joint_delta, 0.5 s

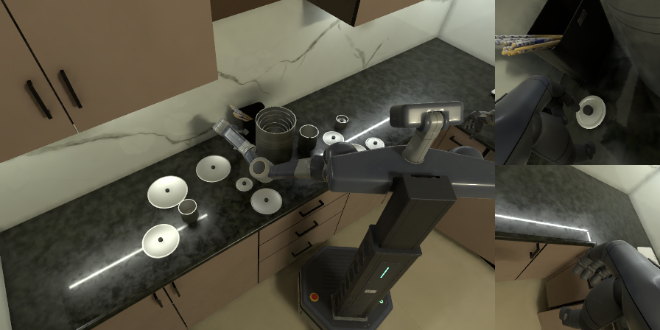R joints 86 74 -47 108 77 -99 10, 399 -411 280, 0 0 -100, 100 0 0, 48, tips 15 15 124, 21 79 125, 4 79 125, -13 80 122, -27 81 109. L joints 74 73 -62 36 88 -69 -58, 480 649 77, 0 0 -100, -99 16 0, 30, tips 15 -16 125, 15 -78 126, 7 -43 74, -10 -40 66, -21 -39 60. Torso joints 562. Base. Camera -715 473 1321, 64 6 -77, 7 -100 -2

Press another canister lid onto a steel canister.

R501500500501501500500501t500500500i500500500m500500500r500500500l500499500 L445497514415503526457501t500500500i500499500m500500500r500500500l500500499 B500500500
